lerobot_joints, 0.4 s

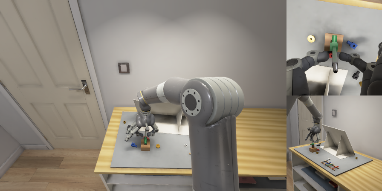R joints -12 27 17 104 -24 69 -90, 493 232 910, -16 -2 -99, -21 98 2, 22, tips 0 -24 158, 30 114 166, 0 21 161, -30 113 166. Torso joints 689. Base. Camera 26 170 1574, 80 13 -59, 16 -99 0
{"j1.pos": -12.4, "j2.pos": 27.1, "j3.pos": 17.2, "j4.pos": 103.7, "j5.pos": -23.9, "j6.pos": 69.4, "j7.pos": -89.9, "grip.pos": 15, "thumb_x.pos": 0.0, "thumb_y.pos": -24.1, "thumb_z.pos": 157.6, "index_x.pos": 30.3, "index_y.pos": 114.2, "index_z.pos": 165.6, "middle_x.pos": 0.0, "middle_y.pos": 21.3, "middle_z.pos": 160.7, "ring_x.pos": -30.3, "ring_y.pos": 112.8, "ring_z.pos": 166.5, "t1.pos": 689.0, "forward.pos": 0.0, "left.pos": 0.0, "turn_left.pos": 0.0}

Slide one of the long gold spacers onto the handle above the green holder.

{"j1.pos": -17.2, "j2.pos": 34.2, "j3.pos": 18.8, "j4.pos": 93.7, "j5.pos": -28.6, "j6.pos": 69.7, "j7.pos": -92.6, "grip.pos": 16, "thumb_x.pos": 0.0, "thumb_y.pos": -24.1, "thumb_z.pos": 157.7, "index_x.pos": 30.3, "index_y.pos": 124.1, "index_z.pos": 157.2, "middle_x.pos": 0.0, "middle_y.pos": 22.8, "middle_z.pos": 159.7, "ring_x.pos": -30.3, "ring_y.pos": 124.8, "ring_z.pos": 157.0, "t1.pos": 689.0, "forward.pos": 0.0, "left.pos": 0.0, "turn_left.pos": 0.0}
